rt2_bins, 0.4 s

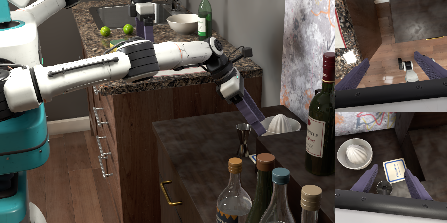R 718 -68 105, 52 -20 -83, -36 -93 0, 75. L 467 284 237, 0 0 -100, 0 -100 0, 128. Camera 171 -1310 745, 20 89 -41, 97 -24 -4

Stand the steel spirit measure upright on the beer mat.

0 116 142 119 128 128 128 106 128 128 128 128 128 128 0
